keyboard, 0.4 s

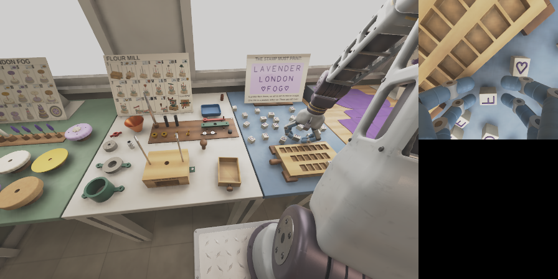R 399 462 436, 0 100 0, -81 0 58, 33, tips 18 -25 130, 18 24 131, -18 27 146, -18 -28 146. Base. Camera 489, 0 73 68, 100 0 0

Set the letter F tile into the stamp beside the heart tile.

> f2 middle 0 -3 1 ring 0 3 1
